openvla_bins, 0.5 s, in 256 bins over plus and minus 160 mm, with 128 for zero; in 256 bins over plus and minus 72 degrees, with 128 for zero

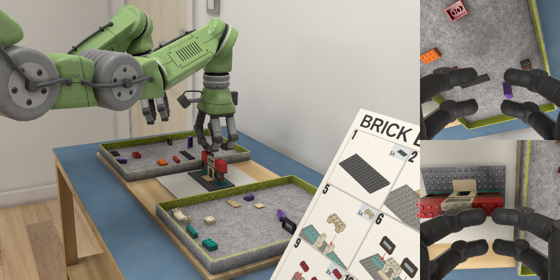R 11 24 1075, -2 95 31, -45 -28 85, 4, tips 18 -11 131, 18 10 130, -18 10 131, -18 -10 131. L -129 -48 1207, 23 93 30, -3 -30 95, 24, tips 19 20 131, 18 -20 130, -18 -20 130, -18 20 130. Base. Camera 425, 1 -95 -31

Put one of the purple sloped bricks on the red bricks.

127 115 123 128 128 128 49 128 126 127 128 131 128 128 131 128 128 125 128 127 128 127 128 128 128 48 128 128 128 128 128 128 128 128 128 128 128 128 128 128 128
